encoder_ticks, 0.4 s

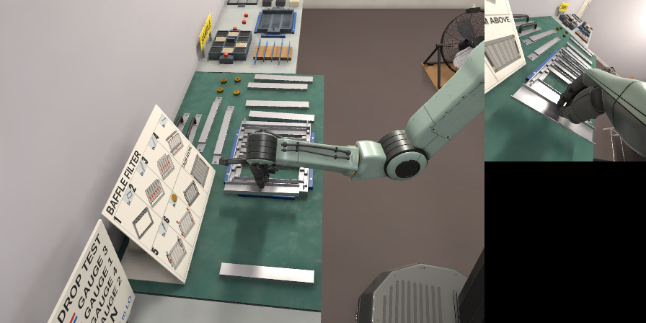R joints -18 26 79 -38 -108 89, 642 52 80, 0 1 -100, 13 -99 -1, 0, tips 20 49 148, 31 65 150, 8 66 149, -13 51 67. Torso joints 711. Base. Camera 406 908 976, 24 -70 -67, -96 -27 -6
1845,2348,2944,1615,816,3063,0,20,49,148,31,65,150,8,66,149,-13,51,67,711,0,0,2048

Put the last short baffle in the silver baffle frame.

1964,2316,2984,1615,881,2964,0,20,57,146,30,61,148,8,62,147,-13,51,67,712,0,0,2048
